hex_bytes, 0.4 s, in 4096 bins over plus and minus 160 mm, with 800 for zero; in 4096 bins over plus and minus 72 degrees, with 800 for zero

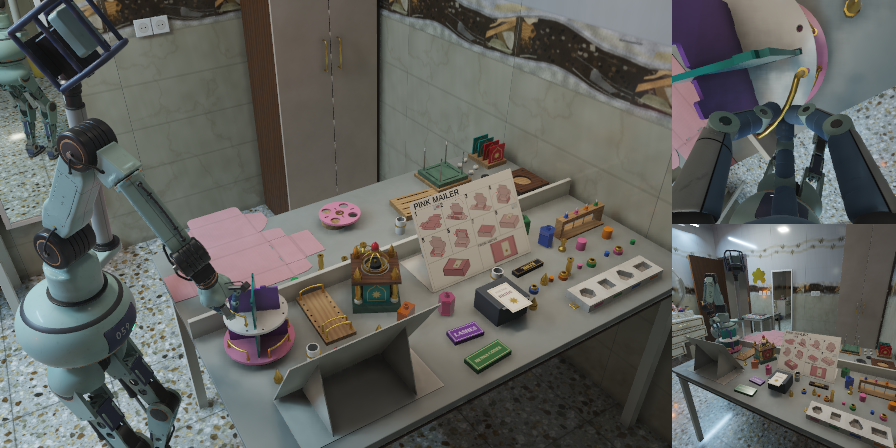R -327 1083 1198, 22 94 25, -60 34 -73, 3, tips 0 -12 147, 6 5 146, -6 5 146. Base. Camera 1271, -2 56 83, 100 4 0

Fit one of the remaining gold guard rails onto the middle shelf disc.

8038228557FC80C809FFF800800800800800800800800800800800800
